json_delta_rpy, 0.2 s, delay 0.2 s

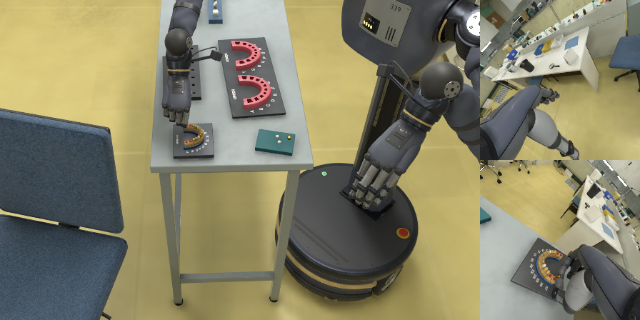R 536 -290 51, -1 0 -100, 69 72 0, 0, tips 18 35 106, 19 56 108, 6 43 71, -10 41 63, -21 40 57. L 533 298 334, 0 0 -100, -100 0 0, 96, tips 15 12 123, 21 -106 124, 4 -106 125, -13 -107 122, -28 -104 102. Base. Camera 1223 611 1178, -47 -46 -75, -73 69 3

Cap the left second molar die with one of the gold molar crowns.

{"right": {"position": {"x": 1.4, "y": -0.1, "z": -5.2}}}
